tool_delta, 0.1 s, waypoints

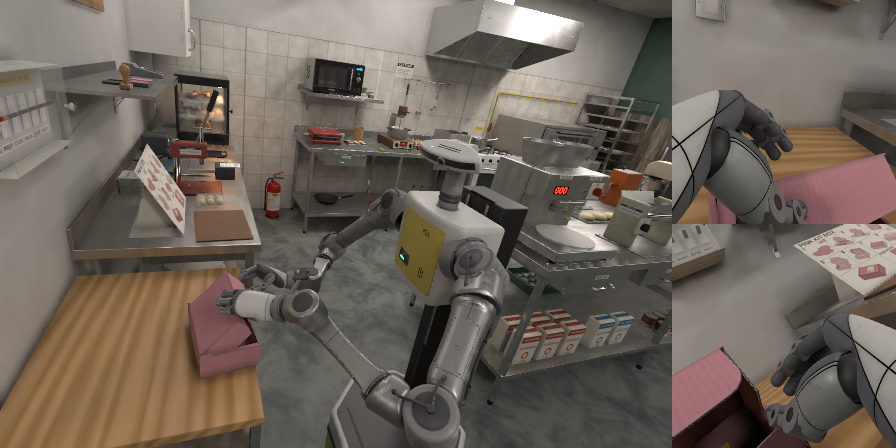R -215 686 965, -66 24 -71, -75 -31 59, 18, tips 16 35 134, 25 69 136, 7 69 135, -12 67 131. L -186 605 780, -45 64 63, 89 32 31, 52, tips 13 -17 134, 25 -84 135, 7 -84 136, -11 -85 131. Base. Camera 785, 5 40 91, 99 -13 0

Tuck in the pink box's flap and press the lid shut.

R496510496514488500506t499497501i500500500m500501500r500503501 L500499501500500500499t500500500i500500500m500500500r500499500 B500500500
